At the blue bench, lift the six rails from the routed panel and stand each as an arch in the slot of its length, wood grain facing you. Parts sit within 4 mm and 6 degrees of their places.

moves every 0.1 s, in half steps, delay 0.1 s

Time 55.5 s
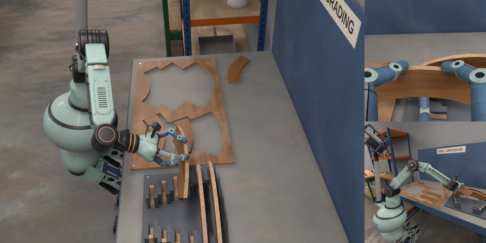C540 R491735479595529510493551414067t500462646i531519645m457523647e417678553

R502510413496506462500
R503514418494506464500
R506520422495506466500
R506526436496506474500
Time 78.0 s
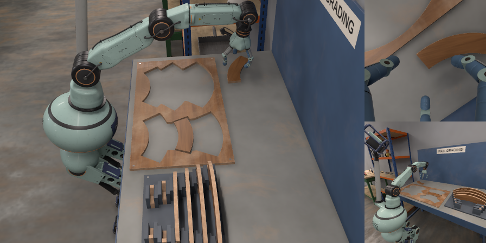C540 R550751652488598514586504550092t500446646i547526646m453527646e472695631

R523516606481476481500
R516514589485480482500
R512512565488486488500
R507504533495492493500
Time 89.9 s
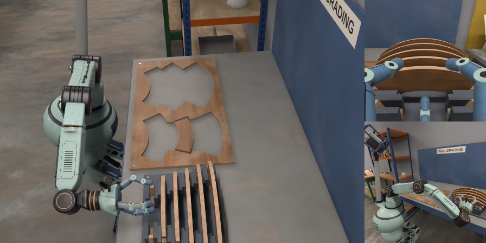C540 R462748456600505504501550413091t500448646i543525646m449529646e401703533

R516452578505492558500
R528468591507492560500
R534484598507494558500
R536496602505494558500
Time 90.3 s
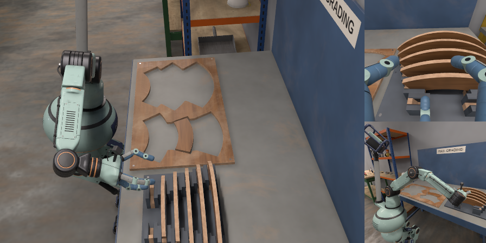C540 R466740473589544510485551415092t500446646i546527646m453527646e408676551

R539504605505494556500
R539508603504496552500
R538512601501498546500
R539514605499498545500
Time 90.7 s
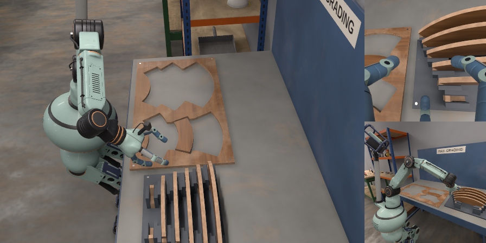C540 R473742496565575514468543416091t500446646i546527646m453527646e417662571

R535516604497496543500
R532516602496496541500
R533518604496498539500
R532520602495498535500
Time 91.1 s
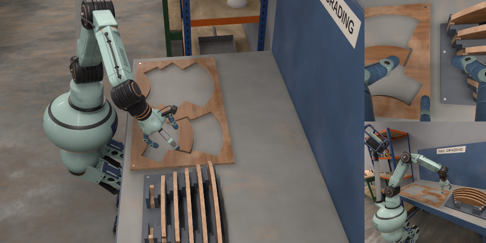C540 R480746519539591512458529414091t500446646i546527646m453527646e423655588

R531520604493498533500
R526520603491498532500
R524522603491498530500
R523522594492498526500
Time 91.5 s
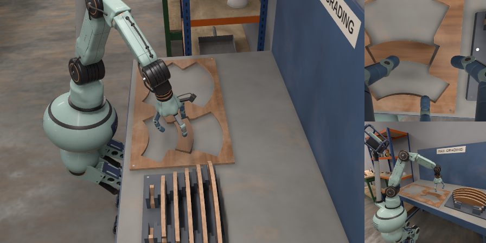C540 R486751543514599506454512412091t500446646i546527646m453527646e425652601

R518518578493498521500
R513514559494500515500
R507508531497500507500
R502502510
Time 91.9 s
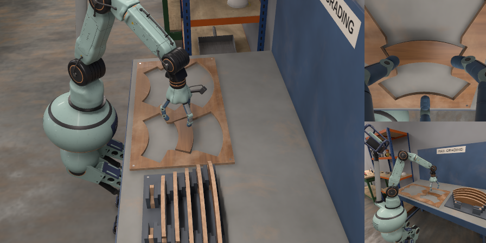C540 R489755558500600500454500411091t500446646i546527646m453527646e427652606

hold
hold
R512524496
R521548495
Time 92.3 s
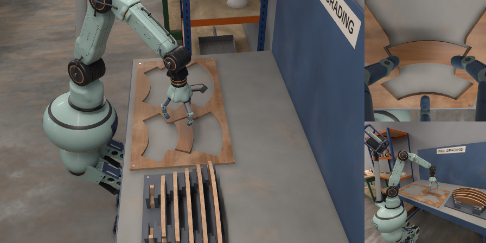C540 R489755558501600500454500411091t500446646i546527646m453527646e428653605

R525556494500498500500
R524556496
R514552498
R506548499
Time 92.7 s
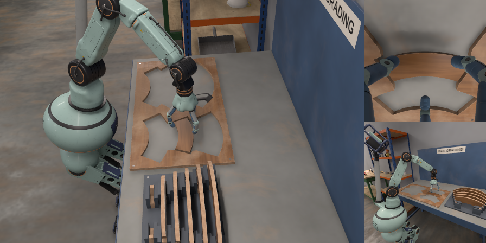C540 R494768557500600500455500411091t500446646i546527646m453527646e435658601

R504544499
R502536500
R500524500
R500516500500500500500
